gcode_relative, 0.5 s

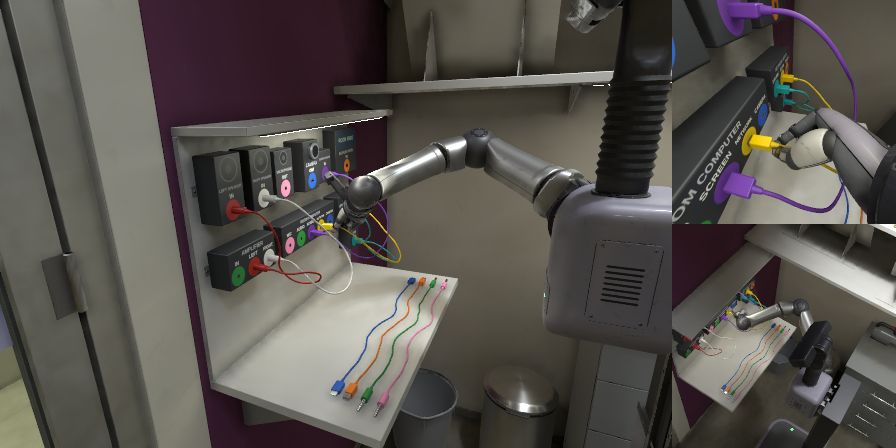R 603 -221 217, 73 -1 -68, -15 -98 -14, 0, tips 10 35 102, 14 41 105, 5 37 53, -8 36 47. Base. Camera 163 663 534, 42 -86 -30, -90 -43 -4

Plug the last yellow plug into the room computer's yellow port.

G91 G1 X4.1 Y1.8 Z0.7 A0.0 B-0.2 C0.0 S0.1
M100 (base) -0.3 0.0 0.0
